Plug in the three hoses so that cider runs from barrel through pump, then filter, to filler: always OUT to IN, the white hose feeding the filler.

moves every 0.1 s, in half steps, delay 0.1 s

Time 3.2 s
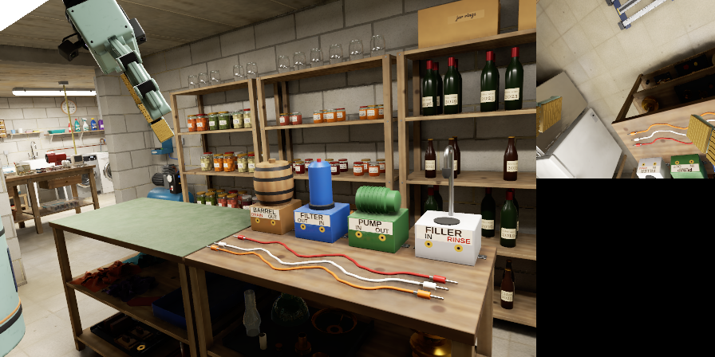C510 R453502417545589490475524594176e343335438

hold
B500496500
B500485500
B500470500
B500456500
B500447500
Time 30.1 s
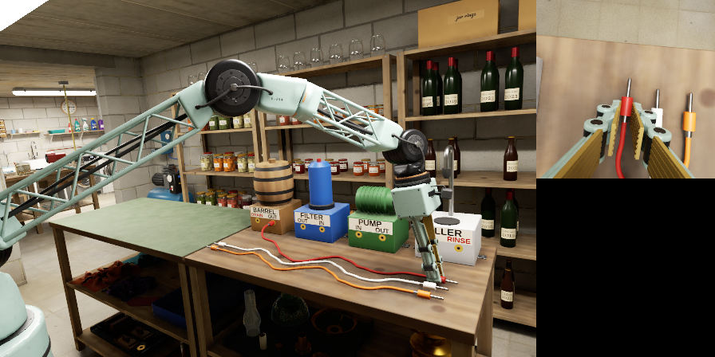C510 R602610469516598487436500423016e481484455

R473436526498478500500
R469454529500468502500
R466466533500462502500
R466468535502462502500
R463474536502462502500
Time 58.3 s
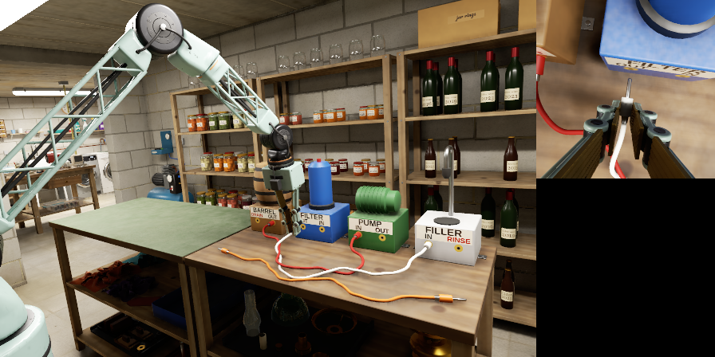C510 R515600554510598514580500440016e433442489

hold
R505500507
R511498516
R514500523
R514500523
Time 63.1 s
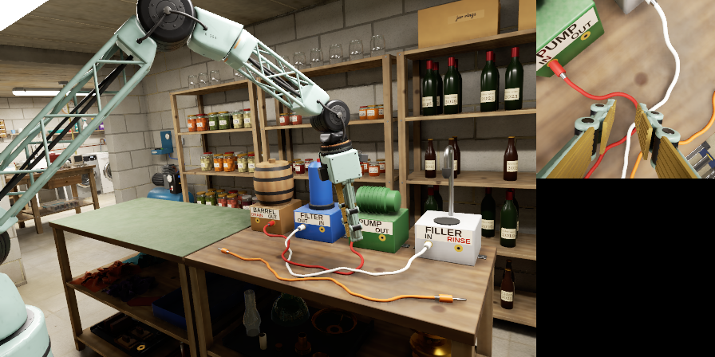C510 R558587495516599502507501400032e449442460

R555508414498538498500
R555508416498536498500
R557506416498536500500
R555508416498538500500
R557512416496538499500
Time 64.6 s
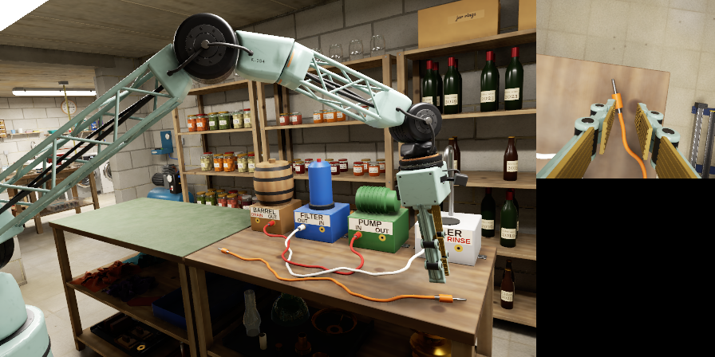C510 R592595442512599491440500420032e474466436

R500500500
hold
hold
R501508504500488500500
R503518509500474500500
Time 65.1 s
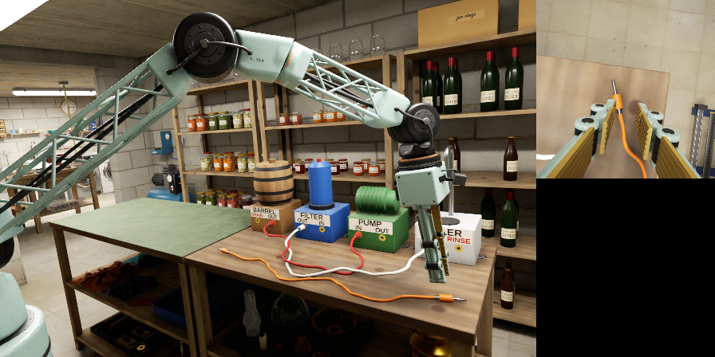C510 R592595442513599491440500420032e473465437

R505524509500468500500
R503522509500468500500
R503520507500468500500
R505524507500472500500
R505536505500482500500
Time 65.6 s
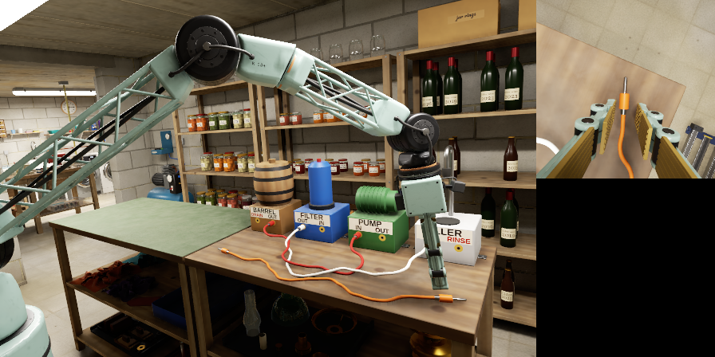C510 R593600444514599494466499406032e474467436

R506546501
R506542499
R504528499
R500514500
hold
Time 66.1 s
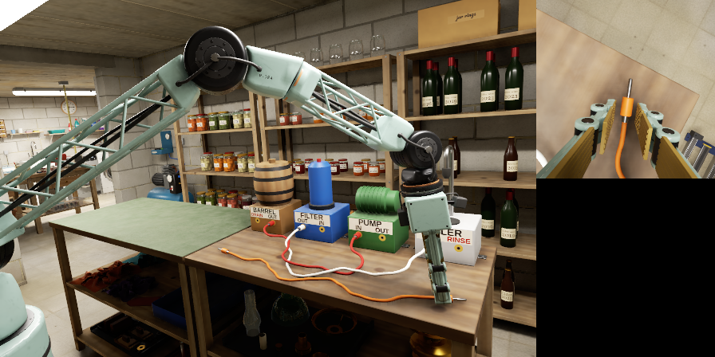C510 R594610444514599495471499404032e478472436

hold
R502500500
R502502500500500500468
hold
hold
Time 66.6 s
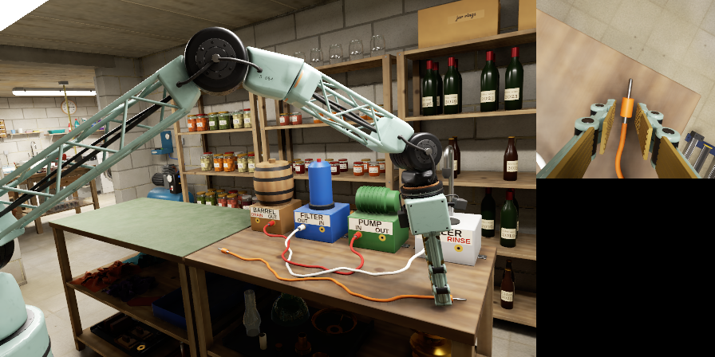C510 R594610444515599495471499404032e478472436

hold
hold
hold
hold
hold
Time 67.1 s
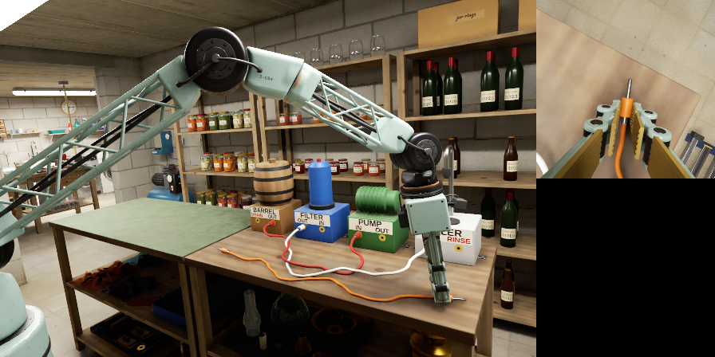C510 R594610444515599495471500404016e478472436

R495474507500498500500
R489450518500494500500
R482436535500482500500
R482446548500470500500
R479456553500464502500
R480462558502464502500
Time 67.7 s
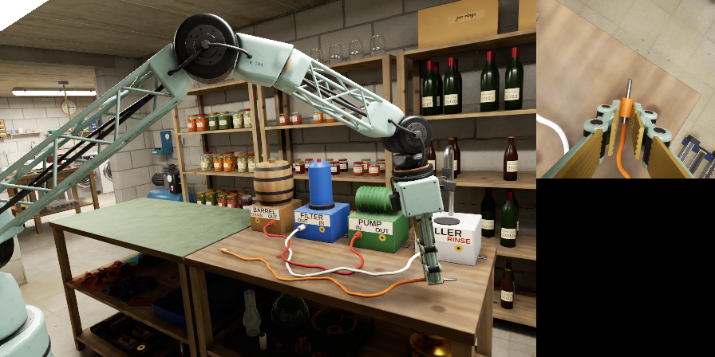C510 R591600451516599497483500401016e472464439

R478474561502464502500
R478480561502464502500
R477482563502464500500
R477488565502464502500
R475492565502462502500
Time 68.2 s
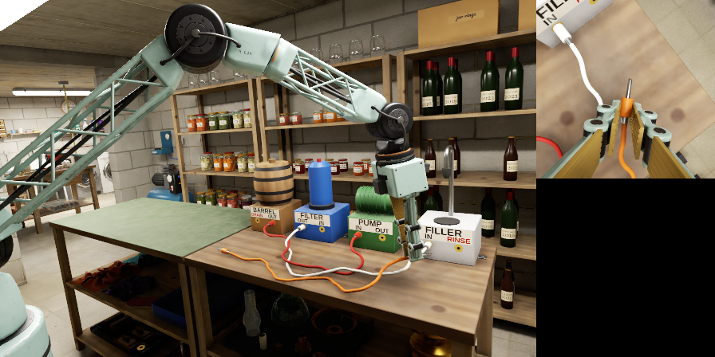C510 R586592467516599502516499401016e467458445

R475494565502462502500
R475498565502464500500
R477500565502464500500
R477504565502464500500
R477508563500464500500
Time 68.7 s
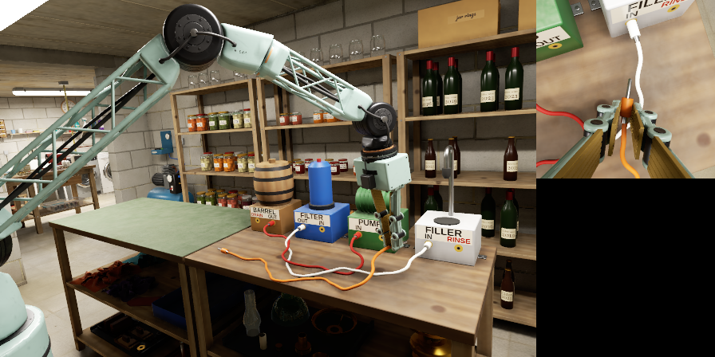C510 R579591484514599507549499413016e464456452

R479514563502464500500
R483518566502464502500
R489524565502466502500
R493530564502472500500
R502530551502482500500
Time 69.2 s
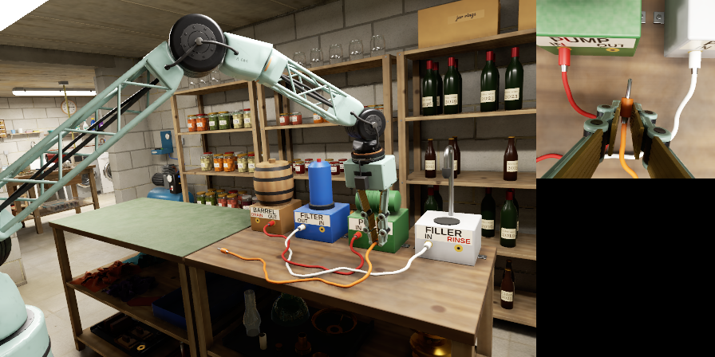C510 R574595501510599511574500433016e464460460

R508524536502492498500
R507514519
R503506507
hold
R500498498500500500500
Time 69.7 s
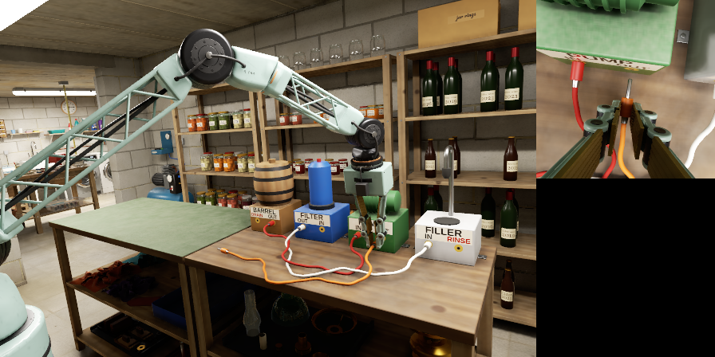C510 R575600510509599512580500440016e467465465

hold
hold
R506500511
R511500520
R514500523
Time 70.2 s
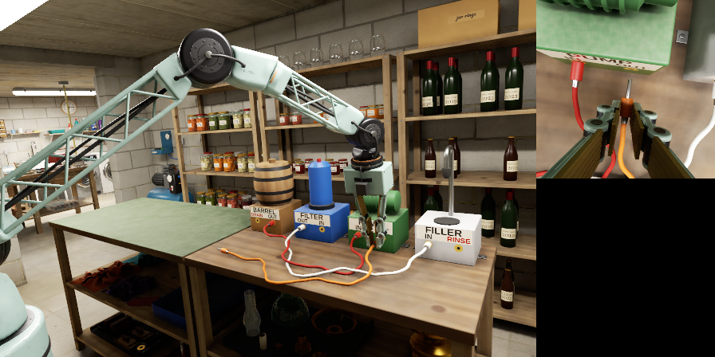C510 R576600510509599513580500440016e467465465

R517500521
R517500521
R517500521
R515498519
R517500521
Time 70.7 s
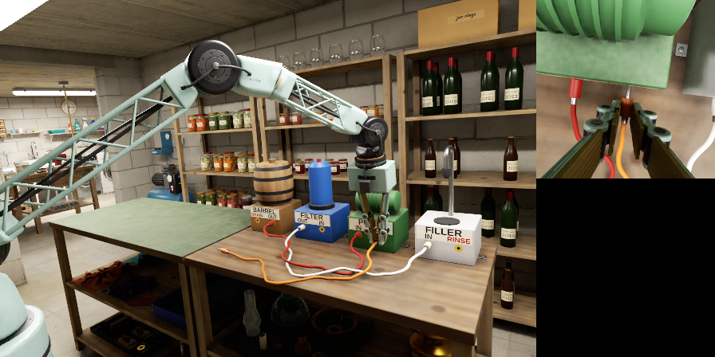C510 R579600515508599511580500440016e470471468

R515500521
R518500523
R522500528
R525500531
R523498530
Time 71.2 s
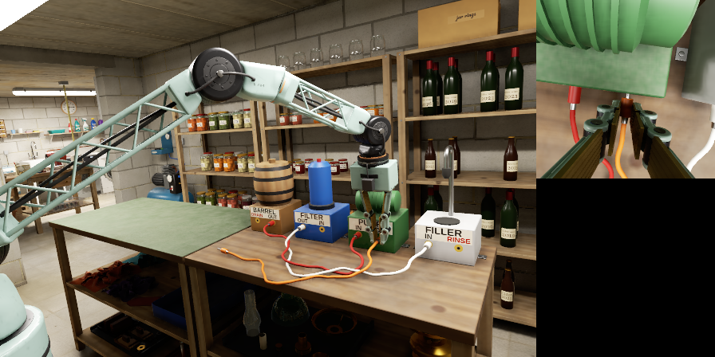C510 R581600517507599511580501440016e472475470

R522500528
R518498523
R517500521
R510500514
R503500505
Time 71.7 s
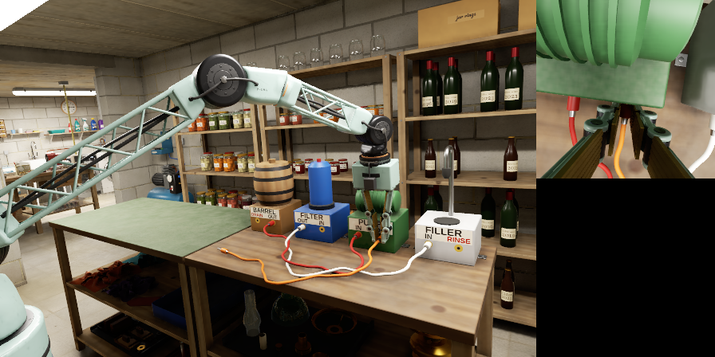C510 R582600519506599510580501440016e473478471

R500500500
R496500497
hold
hold
R496498499502500500516
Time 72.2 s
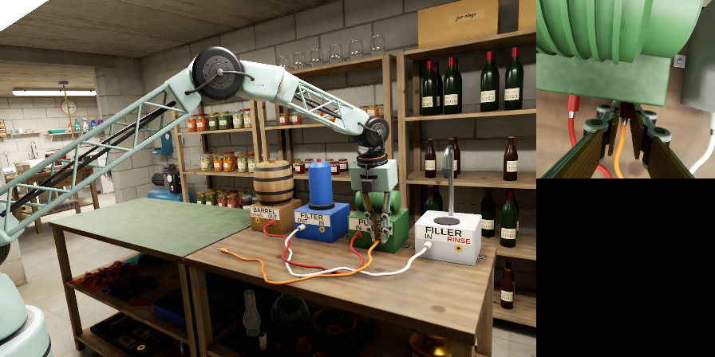C510 R582600519510599512580499440016e471474470

hold
hold
hold
hold
hold
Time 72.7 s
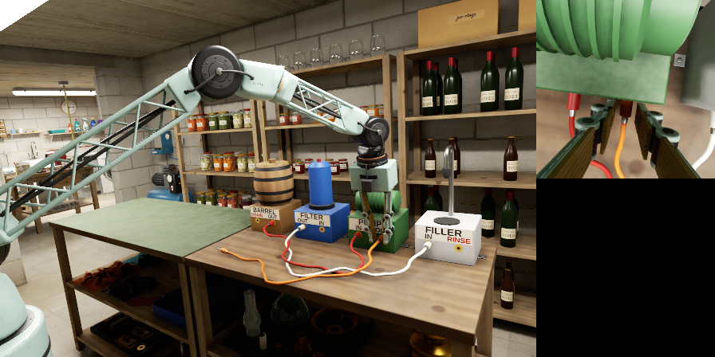C510 R582600518510599513580500440032e471473469

R496496499
R480472497
R460446495500498500500
R429442500500488500500
R407460509500478502500
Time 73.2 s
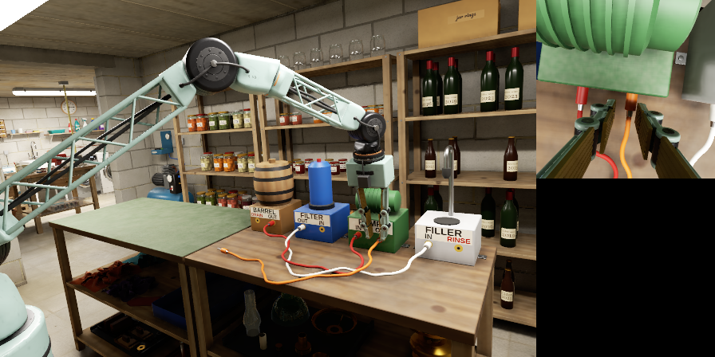C510 R578594518510599513580500440032e467467468

R398478513498470502500
R402488516500464502500
R404494518499460504500
R404496518499460504500
R403494520499460504500
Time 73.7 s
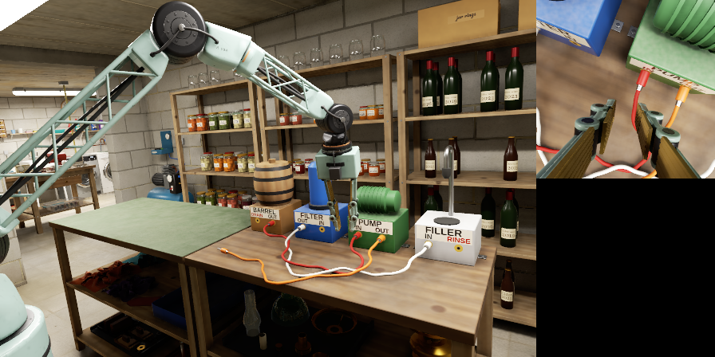C510 R553588521507599515593499464032e451448468

R405494521499460504500
R407496523499460504500
R405498525501460504500
R405500523501460504500
R405502525499460504500
